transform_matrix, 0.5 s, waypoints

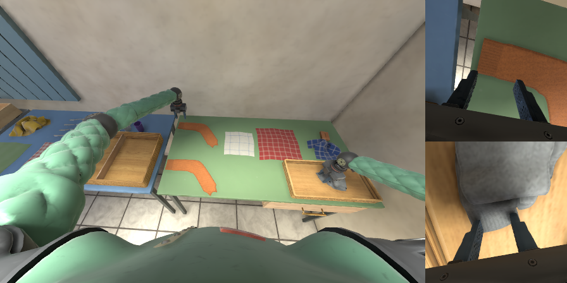R 502 -691 829, -1 0 -100, -100 -9 1, 42. L 970 247 902, 0 0 -100, -5 -100 0, 56. Base. Head 0 52. Camera 139 -5 1668, 61 0 -79, 0 -100 0
right matrix: 0.090 -0.996 -0.006 0.502 -0.996 -0.090 0.001 -0.691 -0.002 0.006 -1.000 0.829; gripper: 0.042
left matrix: 0.999 -0.048 0.003 0.970 -0.048 -0.999 0.004 0.247 0.003 -0.004 -1.000 0.902; gripper: 0.056
base: 0.000 0.000 0.000
head: 0.000 0.907

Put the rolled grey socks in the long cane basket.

right matrix: 0.089 -0.996 -0.006 0.502 -0.996 -0.089 0.000 -0.691 -0.001 0.005 -1.000 0.823
left matrix: 0.999 -0.048 0.003 0.970 -0.048 -0.999 0.003 0.246 0.003 -0.003 -1.000 0.901
